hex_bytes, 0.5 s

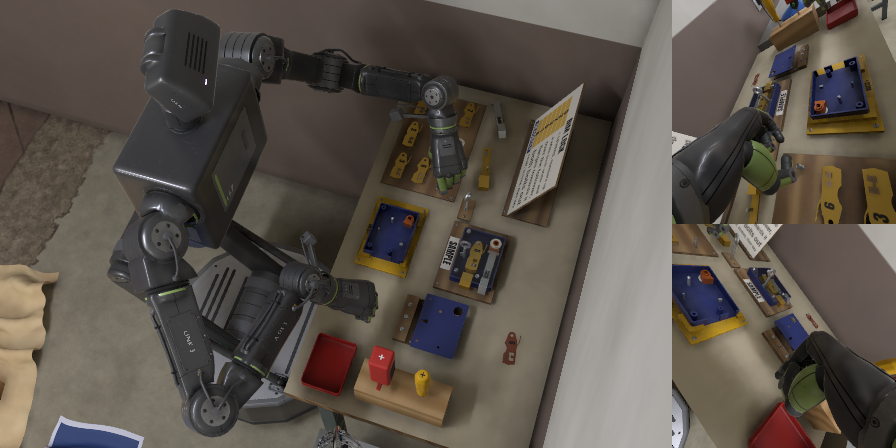R -73 1664 683, -1 100 0, 100 1 8, 0, tips 21 44 80, 18 47 124, 6 44 74, -10 40 66, -22 39 60. L 115 1696 999, -3 100 -6, -18 5 98, 10, tips 18 -29 107, 18 -65 108, 6 -44 74, -10 -40 66, -21 -39 59. Base. Camera 1755, -6 88 47, 100 7 0

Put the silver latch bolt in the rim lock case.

803803800800800800FFF8008008008008008008008008008008008008008008005A59D67E27FF7C1390E5F800800800800800800800800800800800800800800800800800800
